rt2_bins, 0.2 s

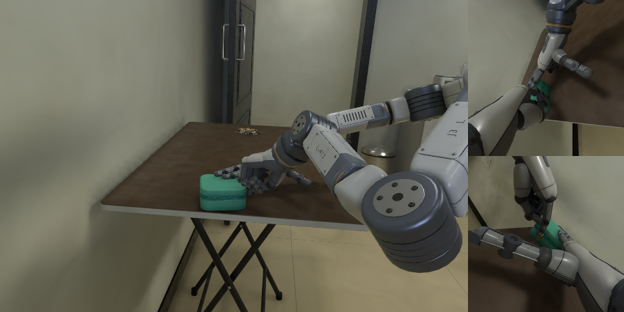R 513 193 -10, 10 25 -96, 30 91 27, 96, tips 122 2 32, 27 154 81, 6 165 85, -9 32 68, -27 32 60. L 424 278 31, 17 17 -97, -97 22 -13, 0, tips 27 -81 91, 21 -95 126, 5 -34 77, -9 -33 67, -19 -35 61. Camera -88 765 348, 74 -60 -30, -63 -78 3

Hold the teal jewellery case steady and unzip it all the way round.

0 128 128 128 128 128 128 1 128 128 128 128 128 128 128 128 128 128 128 128 128 128 128 135 123 127 136 123 127 255 128 128 128 128 128 128 128 128 128 128 128 128 128 128 128
